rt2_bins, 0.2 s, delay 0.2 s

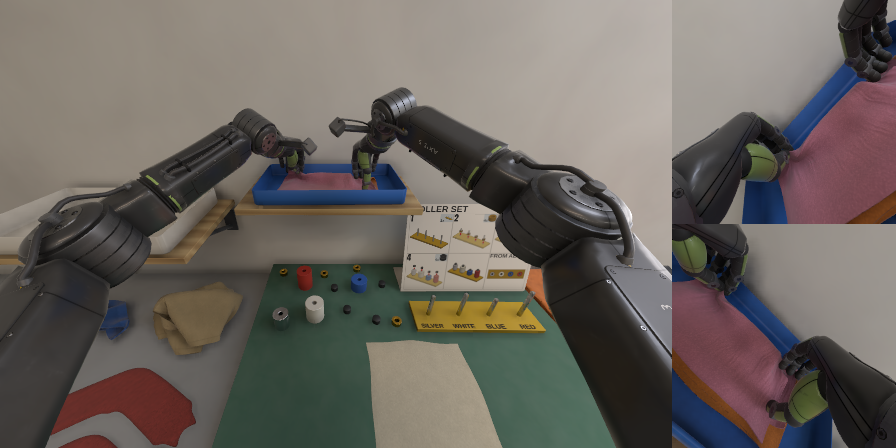R 708 -66 386, 15 0 -99, 97 21 15, 46, tips 15 14 124, 21 76 125, 4 74 125, -12 75 122, -28 77 110. L 749 114 392, 41 0 -91, -88 27 -40, 0, tips 16 -53 119, 22 -59 126, 4 -56 125, -12 -50 122, -28 -52 109. Base. Head 0 32. Camera 112 1 613, 85 0 -52, 0 -100 0

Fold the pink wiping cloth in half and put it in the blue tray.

0 130 128 128 127 129 128 85 127 126 128 128 130 128 128 130 128 128 129 128 128 130 128 128 128 128 128 128 128 255 128 128 128 128 128 128 128 128 128 128 128 128 128 128 128 128 128 128 128 128
